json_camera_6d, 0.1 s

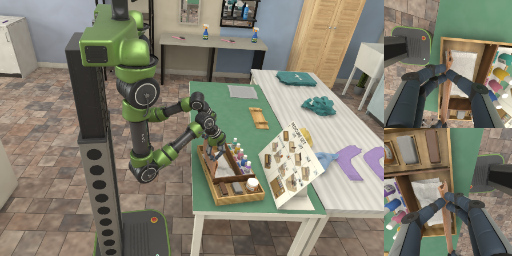R 112 150 1377, -7 83 55, -98 5 -21, 0, tips 0 -13 145, 12 2 146, -12 3 146. L 81 43 1529, -7 83 55, 98 -6 20, 0, tips 0 4 144, 12 -12 144, -12 -8 147. Base. Camera 1866, 7 -83 -56
{"right": {"position": [0.112, 0.150, 1.377], "rotation": [0.202, 0.555, -0.807, -0.977, 0.053, -0.208], "gripper": 0.000, "thumb": [0.000, -0.013, 0.145], "index": [0.012, 0.002, 0.146], "middle": [-0.012, 0.003, 0.146]}, "left": {"position": [0.081, 0.043, 1.529], "rotation": [-0.198, -0.555, 0.808, 0.978, -0.055, 0.202], "gripper": 0.000, "thumb": [0.000, 0.004, 0.144], "index": [0.012, -0.012, 0.144], "middle": [-0.012, -0.008, 0.147]}, "base": [0.000, 0.000, 0.000]}

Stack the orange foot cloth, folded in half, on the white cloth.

{"right": {"position": [0.112, 0.165, 1.386], "rotation": [0.208, 0.554, -0.806, -0.976, 0.060, -0.211], "gripper": 0.000, "thumb": [0.000, 0.007, 0.135], "index": [0.012, -0.012, 0.138], "middle": [-0.012, -0.014, 0.138]}, "left": {"position": [0.078, 0.058, 1.539], "rotation": [-0.205, -0.554, 0.807, 0.976, -0.058, 0.208], "gripper": 0.000, "thumb": [0.000, -0.014, 0.133], "index": [0.012, -0.003, 0.140], "middle": [-0.012, 0.011, 0.138]}, "base": [0.000, 0.000, 0.000]}
